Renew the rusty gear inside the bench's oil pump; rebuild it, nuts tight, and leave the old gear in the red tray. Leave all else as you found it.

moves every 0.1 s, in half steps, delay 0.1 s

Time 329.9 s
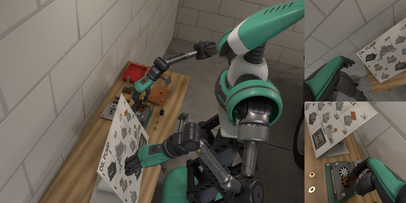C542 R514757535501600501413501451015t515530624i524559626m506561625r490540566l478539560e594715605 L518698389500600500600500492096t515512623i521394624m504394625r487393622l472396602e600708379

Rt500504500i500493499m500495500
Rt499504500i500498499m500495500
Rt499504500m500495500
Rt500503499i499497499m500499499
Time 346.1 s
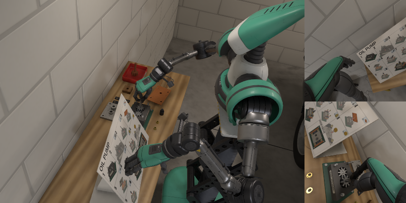C542 R514754534494599508412498453000t514538624i523546624m506558626r490543556l478542551e594714605 L518698389500600500600500492096t515512623i521394624m504394625r487393622l472396602e600708380

Rt500510497
R500502500
R500508500
R500512500
R500510500
hold
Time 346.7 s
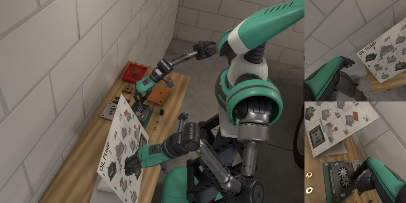C542 R514756534494599508412498453000t514538624i523546624m506558626r490543556l478542551e594715605 L518698389500600500600500492096t515512623i521394624m504394625r487393622l472396602e600708379

R503502501t500507498i501502501m500493497
Rt500503499i500501500m500498499
R500500500t500499500m500501500
Ri500501500m500501500
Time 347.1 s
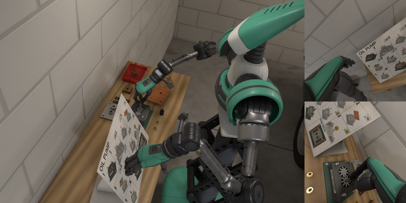C542 R514757534494599508412498453000t514538624i523546624m507558626r490543556l478542551e594715605 L518698389500600500600500492096t515512623i521394624m504394625r487393622l472396602e600708380

Rt500498500i500502501m500502500
Rt500498500i500503501m500502500
Rt500494500i500508501m500505499r500499501l500499501
Rt501490500i501518501m500510499r500499504
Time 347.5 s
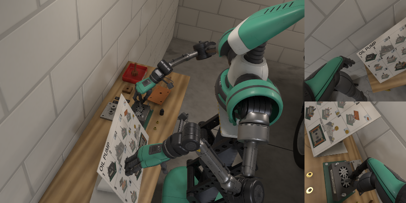C542 R514757534494599508412498453004t514535624i523549625m506561626r490543556l478542551e594715605 L518698389500600500600500492096t515512623i521394624m504394625r487393622l472396602e600708380

Rt501488500i501523498m500511499l500499504
Rt501492500i500523497m500506500r500499507l500499503
Ri500509499m500501500l501499506
Ri500501501r500499505
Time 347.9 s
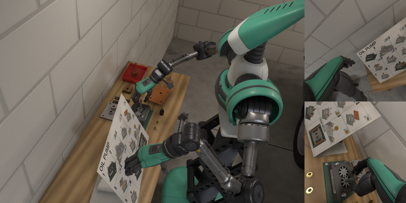C542 R514757534494599508412498453032t514524625i524570624m506572625r490541561l478540554e594715605 L518698389500600500600500492096t515512623i521394624m504394625r487393622l472396602e600708380

Rr500500502l500500503
Ri500497501r500500502l500500502
hold
hold
R501488502
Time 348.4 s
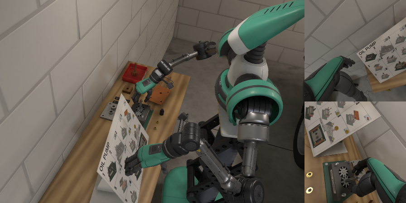C542 R514757534494599508412498453033t515523625i523570625m506571625r490541566l478539559e594715605 L518698389500600500600500492096t515512623i521394624m504394625r487393622l472396602e600708380

R501476502
R500468500
R500468500
R500474500
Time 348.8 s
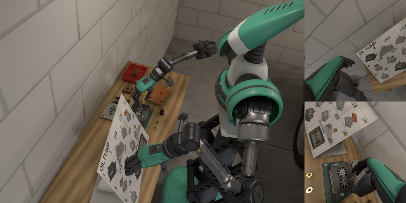C542 R514753534494599508412498453032t515523625i523570625m506571625r490541566l478539559e594714606 L518698389500600500600500492096t515512623i521394624m504394625r487393622l472396602e600708379

R500484500e492490505
hold
hold
hold
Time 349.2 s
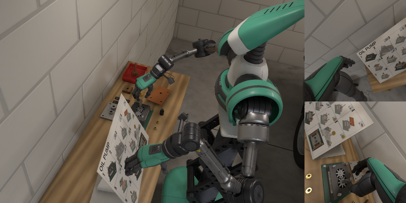C542 R514749534494599508411498454032t515523625i523570625m506571625r490541566l478539559e592712606 L518698389500600500600500492096t515512623i521394624m504394625r487393622l472396602e600708379

R500498500
hold
Rt500497500i500505501m500502500r500499501
Rt500486502i500517503m500511502r500496511l501498506
Rt500474501i499527501m499524502r498511540l501500526
Rt501470498i497526498m498529500r496540553l497523546
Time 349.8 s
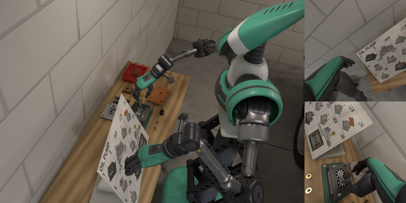C542 R514749534494599508412498453041t514519625i524576627m507574626r490539569l479539560e592712606 L518698389500600500600500492096t515512623i521394624m504394625r487393622l472396602e600708379

Rt501478496i498519496m498524498r497566541l492559539
Rm498514498r499550518l492563517
Rt500495499r501526501l497539498
Rr501512498l500516493
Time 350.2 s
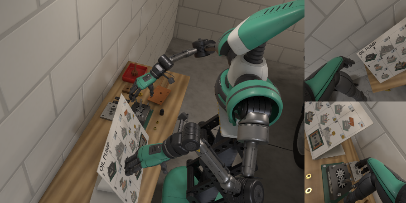C542 R514749534494599508412498453096t515489623i521605625m504604626r487595624l472588609e592712606 L518698389500600500600500492096t515512623i521394624m504394625r487393622l472396602e600708379

hold
hold
R507500510498506501500
R516502525496514501500
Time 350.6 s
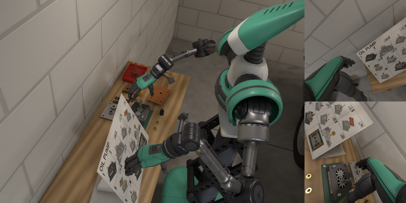C542 R514749534494599508412498453096t515488623i521606624m504606626r488606622l472604603e592712606 L518698389500600500600500492096t515512623i521394624m504394625r487393622l472396602e600708379

R530514550493528500500
R541530571488542500500
R552544583487550502500
R554548587486552500500
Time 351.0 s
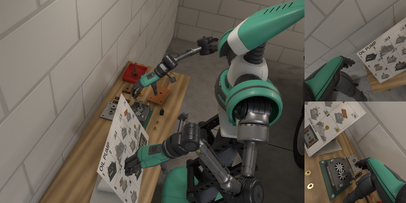C542 R519752543494600504405496470096t515488623i521606624m504606626r488606622l472604602e602710612 L518698389500600500600500492096t515512623i521394624m504394625r487393622l472396602e600708379

R554550587487552499500
R552550588488552496500
R554548587488552496500
R551548586488552496500
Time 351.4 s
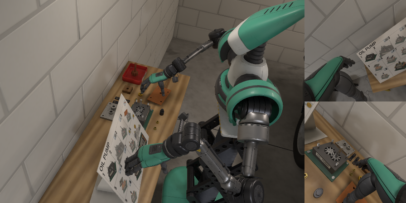C542 R531762560495600496400495507096t515488623i521606624m504606626r488606622l472604602e617700620 L518698389500600500600500492096t515512623i521394624m504394625r487393622l472396602e600708379

R545542573488546496500
R535536558491536497500
R521528536493522497500
R509522518
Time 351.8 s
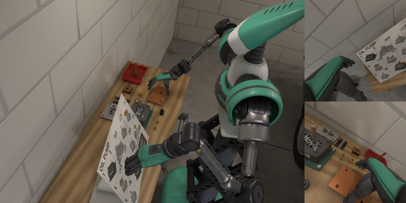C542 R540771575495599490407499538096t515488623i521606624m504606626r488606622l472604602e623688624 L518698389500600500600500492096t515512623i521394624m504394625r487393622l472396602e600708379

R503512505
R500504500502500499500
R500500500
hold
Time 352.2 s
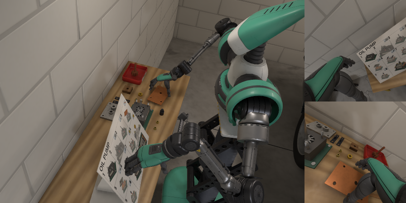C542 R541774577495599489409500542096t515488623i521606624m504606626r488606622l472604602e623688624 L518698389500600500600500492096t515512623i521394624m504394625r487393622l472396602e600708379

hold
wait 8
R500514500
R502526499
R502528499
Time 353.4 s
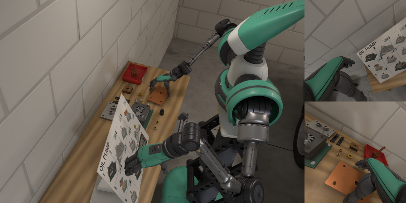C542 R541776577495599489409500542096t515488623i521606624m504606626r488606622l472604602e623689624 L518698389500600500600500492096t515512623i521394624m504394625r487393622l472396602e600708379

R500520500
R501512502
hold
R500500500
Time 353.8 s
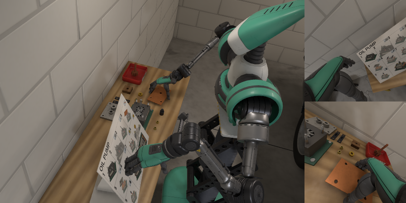C542 R542779577495599489409500542096t515488623i521606624m504606626r488606622l472604602e624693623 L518698389500600500600500492096t515512623i521394624m504394625r487393622l472396602e600708379

hold
Rt500509501i500492501m500495499r500495500l500496502
Rm500489499r500489500l500492504
Rt500508501i500493501m500488500r500489500l500492504
Rt500506500i499500500m500494500r500496500
Rt500509502i500496501m500499501l500497502
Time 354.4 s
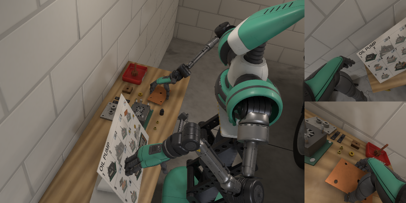C542 R542779577495599489409500542088t515495624i521598625m504598625r488598622l472597606e624693623 L518698389500600500600500492096t515512623i521394624m504394625r487393622l472396602e600708379

Rt500524502i499489502m500496501r500499500
Rt501537499i500481501m500491500r500497500
Rt501540497i499479501m501488499r500495500
R500496500t501539497r500494501
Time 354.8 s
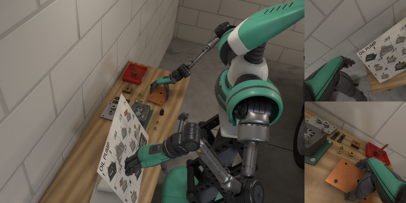C542 R542779577495599489409500542084t516499625i521598626m504598625r487598622l472593608e624693623 L518698389500600500600500492096t515512623i521394624m504394625r487393622l472396602e600708379

R500490500m501488500
R500484500
R499476498
R499476498
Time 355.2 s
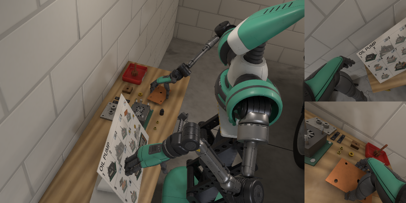C542 R542778577496599489409501542084t516499625i521598625m504598625r487598622l472593608e624692623 L518698389500600500600500492096t515512623i521394624m504394625r487393622l472396602e600708379

R500476500
R500484500
R500490500
hold
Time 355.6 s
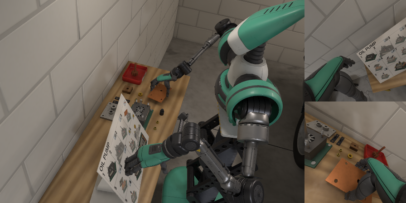C542 R542774577495599489409500542084t516499625i521598625m504598625r487598622l472593608e623689624 L518698389500600500600500492096t515512623i521394624m504394625r487393622l472396602e600708379

hold
R495480492
R486460478500498500500t499538497m500488500r501495500
R473442455500494500500
R465434439500492500500e476546485
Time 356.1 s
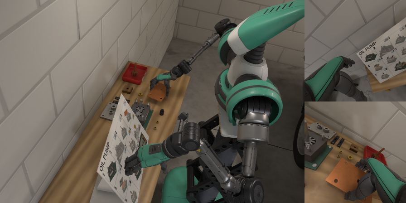C542 R540771575495599489409500541084t516499625i520598625m504598625r487598622l472593608e623689624 L518698389500600500600500492096t515512623i521394624m504394625r487393622l472396602e600708379

R459428429500492500500e466566477
R456426429502492499500r501493501e454572470
R458426427502492499500
R458430427501492502500
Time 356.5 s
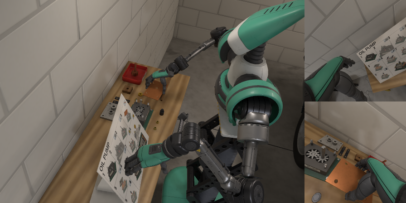C542 R532757562496599489407501537084t515499625i520598625m503598625r488598621l472593608e617701620 L518698389500600500600500492096t515512623i521394624m504394625r487393622l472396602e600708379

R453452421500492500500
R448476412502490499500
R444492407502490499500
R447498411501490502500
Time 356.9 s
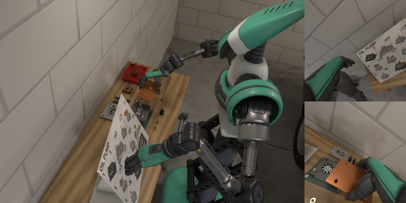C542 R522748546498599490405501531084t515499625i520598625m503598625r488598622l472593608e601716608 L518698389500600500600500492096t515512623i521394624m504394625r487393622l472396602e600708379

R456502426501492502500
R470508446500494500500
R484510472498496501500
R493510490
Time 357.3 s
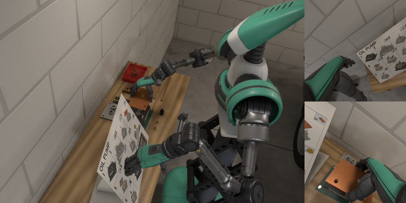C542 R513749531498600491403501526084t515499625i521598625m503598625r488598622l472593608e589722594 L518698389500600500600500492096t515512623i521394624m504394625r487393622l472396602e600708379

R500506500
hold
hold
hold
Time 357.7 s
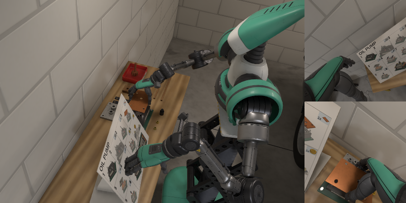C542 R512751529498599490403500525084t515499625i521598625m503598625r488598622l472593608e589723593 L518698389500600500600500492096t515512623i521394624m504394625r487393622l472396602e600708379

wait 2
R500500500500502500500
R500506500497502499500t501537498i500479502r500494501
R502508499497502499500e502498503
R501508502e502498506
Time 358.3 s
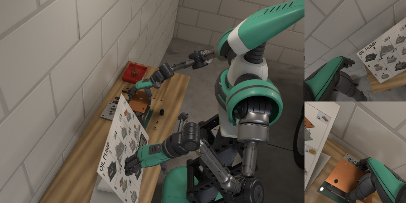C542 R512752529498599490403501526084t515499625i521598625m503598625r488598622l472593608e589723593 L518698389500600500600500492096t515512623i521394624m504394625r487393622l472396602e600708379

R501514502e502500503
R501524502
R502530499
R502532499
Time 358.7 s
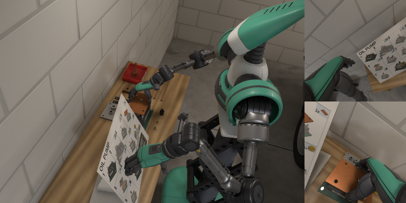C542 R512755529498599489403501526084t515499625i521598626m503598625r487598622l472593608e590724594 L518698389500600500600500492096t515512623i521394624m504394625r487393622l472396602e600708379

R502528499
R500520500
R500516500
R500516500
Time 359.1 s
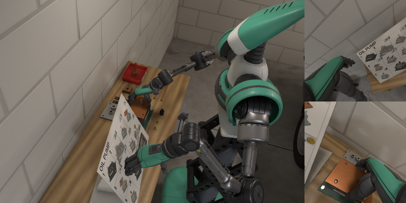C542 R512762529498599489403501526084t515499625i521597626m503598625r487598622l472593608e592725594 L518698389500600500600500492096t515512623i521394624m504394625r487393622l472396602e600708379

R503520501
R502522499
R502522499
R500516500
